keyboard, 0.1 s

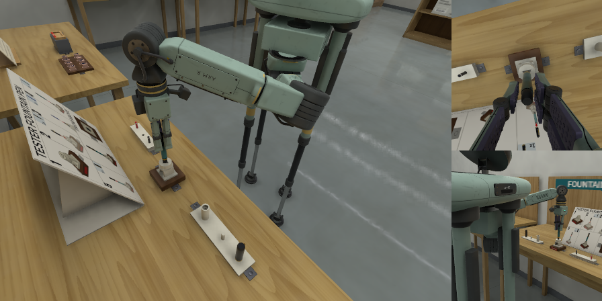R -147 420 489, 0 100 0, 44 0 -90, 23. Camera 569, 4 67 74, 100 -6 0

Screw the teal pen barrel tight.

> q12
